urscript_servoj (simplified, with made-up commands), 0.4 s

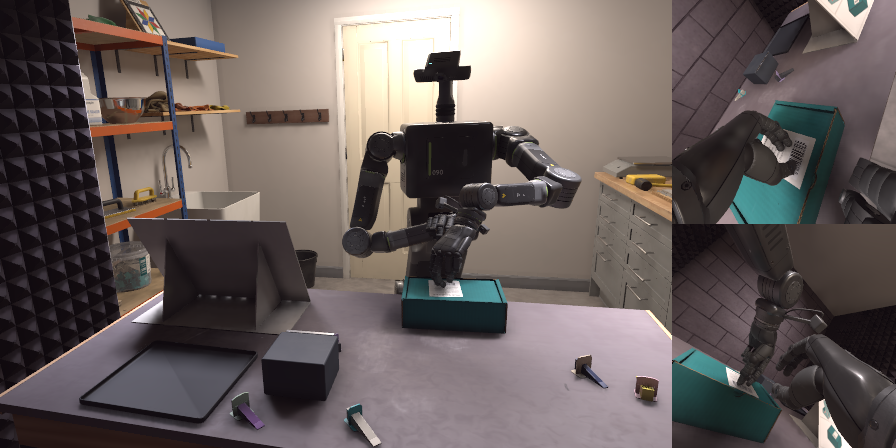R joints 20 19 -71 118 -77 -98 72, 404 -98 1039, 81 -36 -47, 43 -18 88, 18, tips 15 30 124, 24 64 125, 6 63 125, -10 40 66, -21 39 60. L joints 72 6 -79 74 60 -57 17, 520 -119 988, 0 0 -100, -62 78 0, 20, tips 15 -29 125, 23 -64 126, 6 -64 125, -10 -40 66, -22 -39 59. Torso joints 389. Base. Camera 1608 -383 1414, -97 0 -24, 1 100 -4
right: servoj([0.3405, 0.3246, -1.2384, 2.0675, -1.3358, -1.7107, 1.2614])
right: rq_move(206)
right: set_thumb([0.015, 0.030, 0.124])
right: set_index([0.024, 0.064, 0.125])
right: set_middle([0.006, 0.063, 0.125])
right: set_ring([-0.010, 0.040, 0.066])
right: set_little([-0.021, 0.039, 0.060])
left: servoj([1.2566, 0.1133, -1.3791, 1.2963, 1.0538, -0.9996, 0.2896])
left: rq_move(202)
left: set_thumb([0.015, -0.029, 0.125])
left: set_index([0.023, -0.064, 0.126])
left: set_middle([0.006, -0.064, 0.125])
left: set_ring([-0.010, -0.040, 0.066])
left: set_little([-0.022, -0.039, 0.059])
set_torso([0.389])
set_base([0.000, 0.000, 0.0000])

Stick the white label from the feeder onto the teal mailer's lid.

right: servoj([0.3410, 0.3242, -1.2383, 2.0690, -1.3358, -1.7110, 1.2595])
left: servoj([1.3070, 0.1196, -1.3806, 1.3191, 1.0940, -1.0329, 0.3056])
left: rq_move(199)
left: set_thumb([0.016, -0.028, 0.125])
left: set_index([0.023, -0.065, 0.126])
left: set_middle([0.006, -0.065, 0.126])
left: set_little([-0.021, -0.039, 0.059])
set_base([0.000, 0.000, 0.0004])
